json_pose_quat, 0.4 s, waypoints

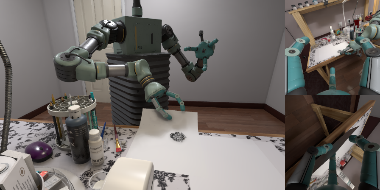R 508 -197 35, 72 7 -69, 69 -15 71, 33, tips 0 -9 147, 49 28 147, -8 5 147. L 460 52 257, 45 -89 -7, -85 -46 25, 130, tips 0 73 147, 63 -37 147, -63 -37 147. Camera 878 -599 302, -76 56 -32, 60 80 -2
{"right": {"position": [0.508, -0.197, 0.035], "rotation": [0.231, 0.688, 0.608, 0.322], "gripper": 0.033, "thumb": [0.000, -0.009, 0.147], "index": [0.049, 0.028, 0.147], "middle": [-0.008, 0.005, 0.147]}, "left": {"position": [0.460, 0.052, 0.257], "rotation": [0.427, 0.668, -0.299, 0.531], "gripper": 0.130, "thumb": [0.000, 0.073, 0.147], "index": [0.063, -0.037, 0.147], "middle": [-0.063, -0.037, 0.147]}}

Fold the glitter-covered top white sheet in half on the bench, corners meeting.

{"right": {"position": [0.512, -0.203, 0.047], "rotation": [0.125, 0.730, 0.590, 0.320], "gripper": 0.032, "thumb": [0.000, -0.009, 0.146], "index": [0.049, 0.028, 0.146]}, "left": {"position": [0.460, 0.051, 0.257], "gripper": 0.108, "thumb": [0.000, 0.063, 0.147], "index": [0.054, -0.032, 0.147], "middle": [-0.054, -0.032, 0.147]}}
